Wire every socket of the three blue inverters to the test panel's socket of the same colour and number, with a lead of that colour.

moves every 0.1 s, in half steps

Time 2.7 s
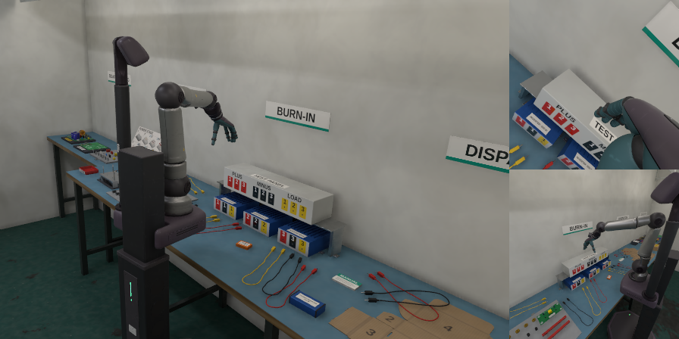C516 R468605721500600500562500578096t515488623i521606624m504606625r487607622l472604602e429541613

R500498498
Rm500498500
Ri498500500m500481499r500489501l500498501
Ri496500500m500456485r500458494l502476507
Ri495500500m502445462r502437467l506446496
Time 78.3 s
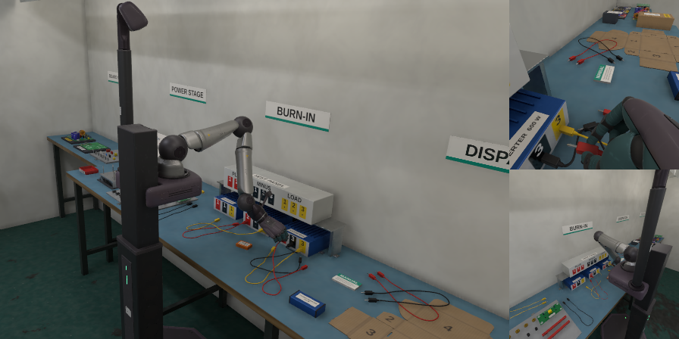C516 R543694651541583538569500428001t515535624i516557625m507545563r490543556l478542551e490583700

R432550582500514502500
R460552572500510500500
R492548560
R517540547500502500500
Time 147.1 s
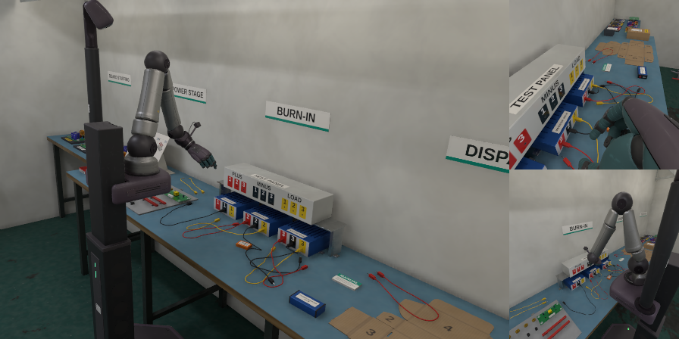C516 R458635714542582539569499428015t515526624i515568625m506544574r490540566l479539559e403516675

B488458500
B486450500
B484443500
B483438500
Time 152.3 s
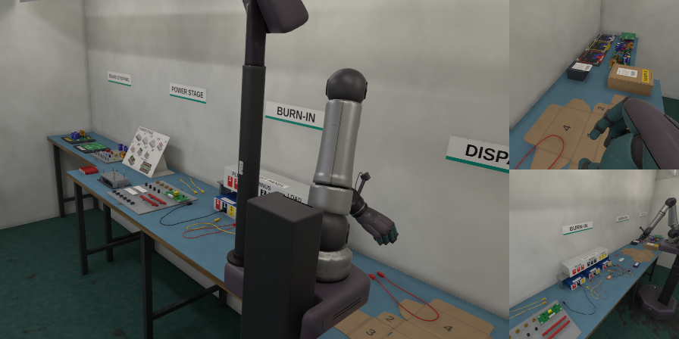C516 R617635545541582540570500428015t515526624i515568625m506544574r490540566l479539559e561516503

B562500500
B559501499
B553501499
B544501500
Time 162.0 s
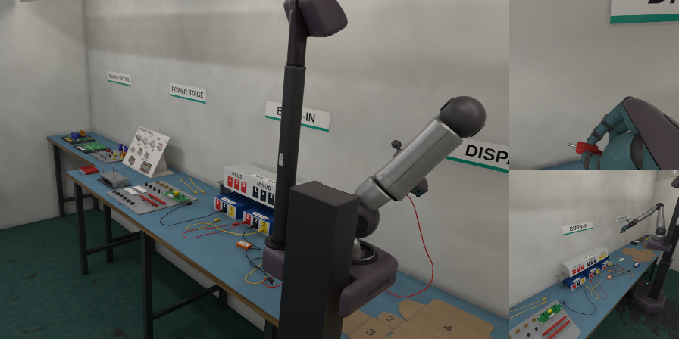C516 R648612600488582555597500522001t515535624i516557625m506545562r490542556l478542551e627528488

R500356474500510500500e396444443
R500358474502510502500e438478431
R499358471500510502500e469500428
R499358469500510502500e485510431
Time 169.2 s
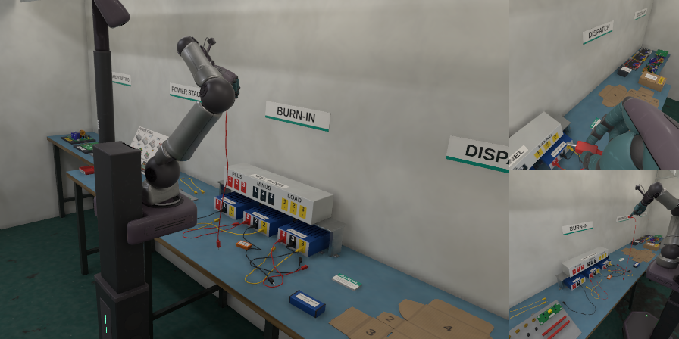C516 R484539635526582550589501454001t516535624i517557626m506545562r490543556l478542551e477529544

B517542499
R494500509498500500500 B520550499
R497500504 B523556500
B525561500
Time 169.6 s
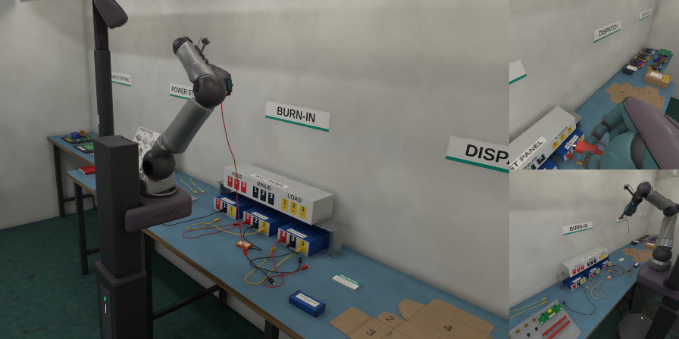C516 R475539657526583550589500454001t516535624i517557626m506545562r490543556l478542551e470529564

B526563499
B526564499
B526563500
B524560500
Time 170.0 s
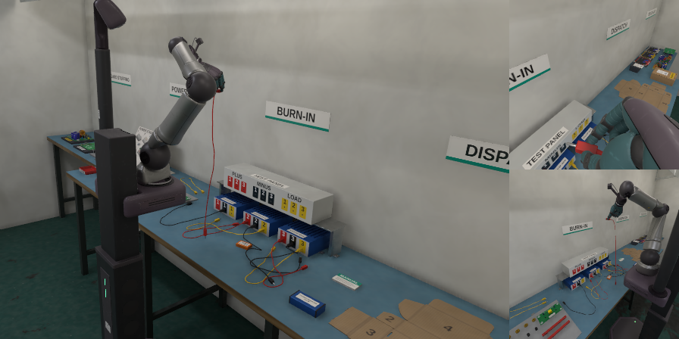C516 R465540685526583550589500454001t516535624i517557626m506545562r490543556l478542551e460529591

B522554500
R501498494 B519547499
B517539500
B513530500
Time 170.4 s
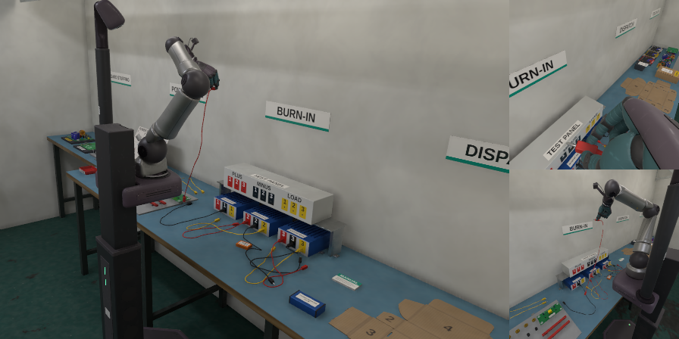C516 R458540704526583550589500454001t516535624i517557626m506545562r490543556l478542551e452529611

B508520500
hold
hold
hold
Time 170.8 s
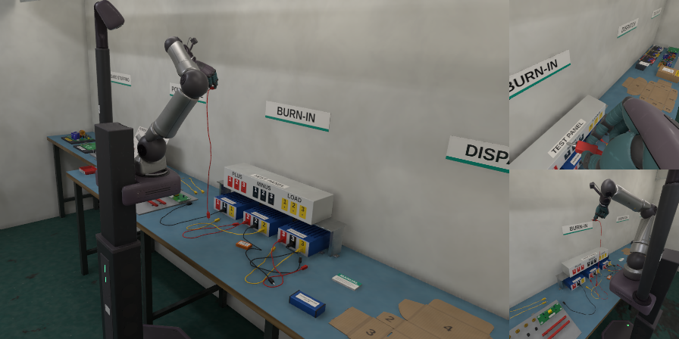C516 R457539706526583550589500454001t516535624i517557626m506545562r490543556l478542551e451529616

hold
hold
hold
hold
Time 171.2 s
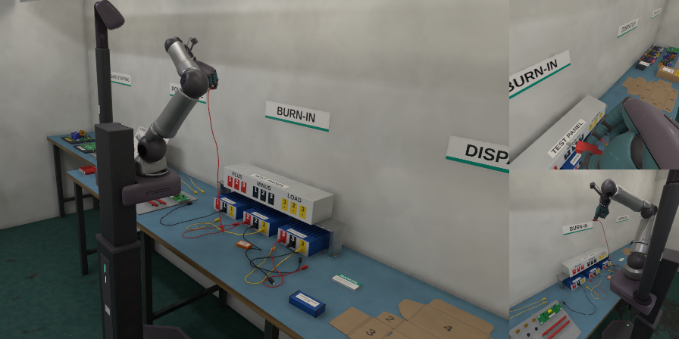C516 R457540707526583550589500454001t516535624i517557626m506545562r490543556l478542551e450529616

hold
hold
hold
hold
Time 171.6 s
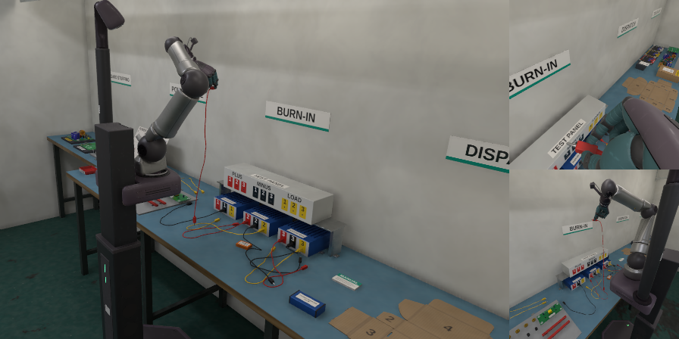C516 R457540707526583550589500454001t516535624i517557626m506545562r490543556l478542551e450529616

hold
hold
hold
hold
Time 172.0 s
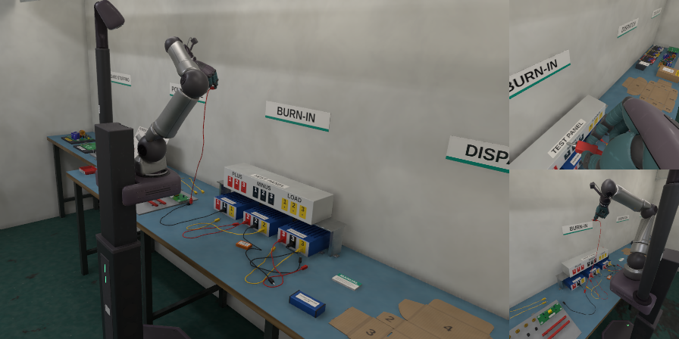C516 R457540707526583550589500454001t516535624i517557626m506545562r490543556l478542551e450529616

R497520504500502500500e487494492
R494544509e476490488
R493576519500506500500e473486492
R490600523500506500500e481488503
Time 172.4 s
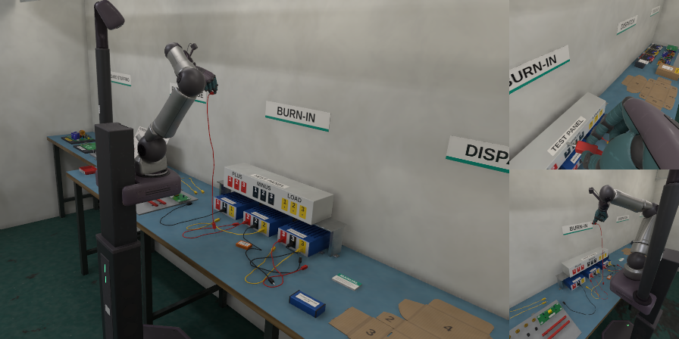C516 R457547709527583549588500452001t516535624i517557626m506545562r490543556l478542551e448528615

R489618529500508500500e485484516
R489628531500508500500e482480525
R487634532500510500500e479474539
R487636532500510502500e479472551
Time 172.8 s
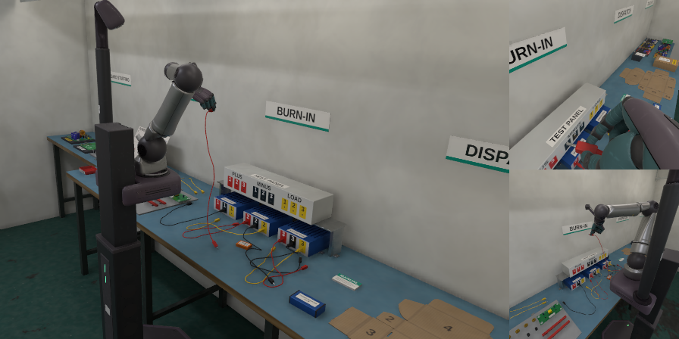C516 R455569714530583548585500447001t516535624i517557626m506545562r490543556l478542551e444525618

R487636532500510502500e465466563
R489636533500508502500e443456574
R487634532500508500500e411446585
R487630530500508500500e373442597
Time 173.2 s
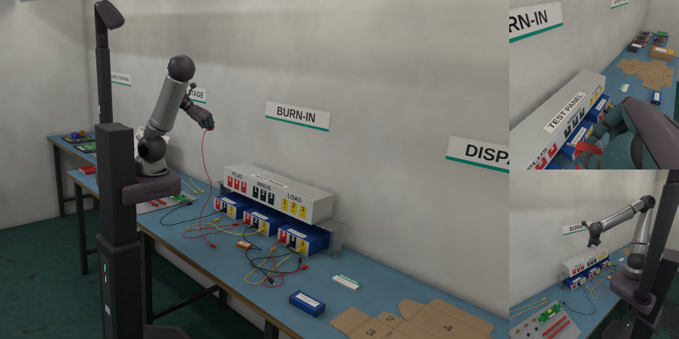C516 R453592720532583546582500443001t516535624i517557626m506545562r490543556l478542551e436517630

R488604522e358452588
R493570515502506500500e382470564
R497544508e458490546
R499536506502504502500e530506541
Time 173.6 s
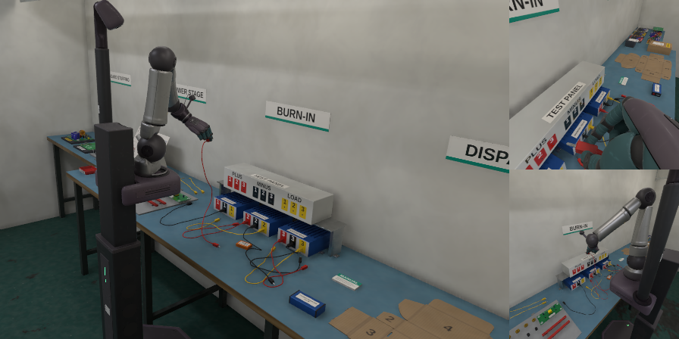C516 R452604723534582545580500440001t516535624i517557626m506545562r490543556l478542551e416511643

R499538508e574516544
R498540510
R496548512498502500500
R493574517500506500500
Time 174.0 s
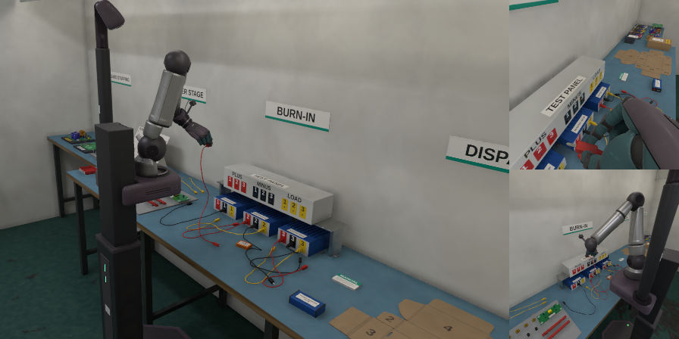C516 R452612725534583545580500439001t516535624i517557626m506545562r490543556l478542551e429514651

R492604523500508500500
R489626531500508500500
R489636533498508500500e586600658
R487636532500510500500e566610653
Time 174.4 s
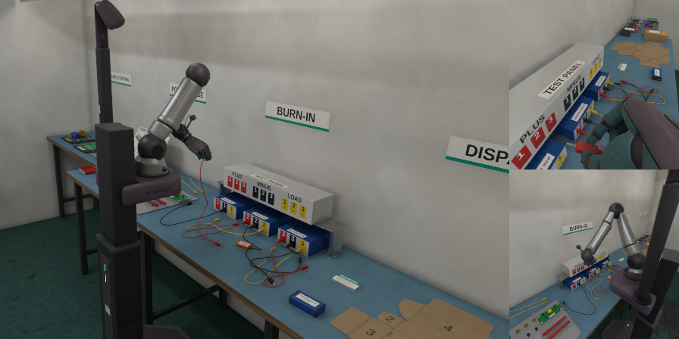C516 R450632730536583543576500436001t516535624i517557626m506545562r490543556l478542551e445526673

R487636530500510500500e548616642
R487636530500510500500e530616628
R487636530500508500500e518620616
R487636530500508500500
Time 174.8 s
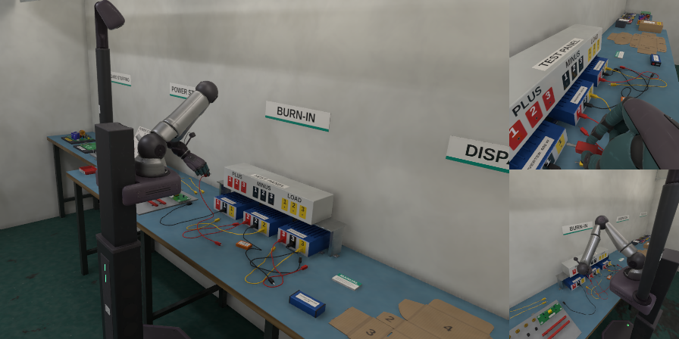C516 R448655736538583540573500431001t516535624i517557626m506545562r490543556l478542551e452545695

R487634530500510500500
R489634531500510500500
R489634531500510500500
R489636531500508500500
